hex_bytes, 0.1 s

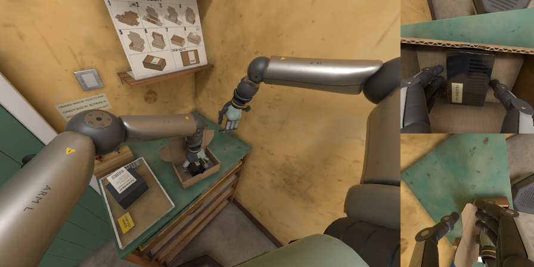R 112 414 532, -27 94 21, 37 31 -88, 30, tips 0 -25 145, 23 23 147, 0 23 147, -23 22 147. L -24 600 419, 1 100 5, -86 3 -50, 90, tips 0 55 145, 23 -53 147, 0 -53 147, -23 -52 147. Base. Head -16 41. Camera 1463, 0 66 75, 100 0 0

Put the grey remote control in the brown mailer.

800800800800800800C238008008008008008008008008008008008007FA7FE7D4800800800490800800800800800800800800800800800800800800800800800
